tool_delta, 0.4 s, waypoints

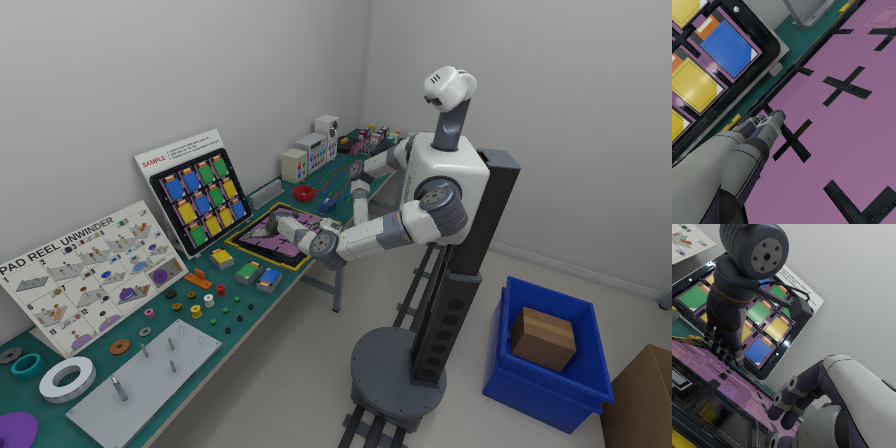R -48 811 1123, -67 67 33, -64 -74 22, 8, tips 15 35 124, 24 58 126, 6 58 125, -10 41 61, -22 40 55. L -240 863 1084, -1 100 1, 78 2 -62, 30, tips 56 -104 74, 27 -144 97, 4 -154 101, -18 -145 97, -40 -124 84. Base. Camera 854, 4 55 83, 100 -6 0

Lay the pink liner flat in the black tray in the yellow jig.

R501499471501500500517t499492500i500508500m500508500r500499505l500500503 L500501502498500501498t500501500i500500500m500507507r500501501l500501501 B500500500
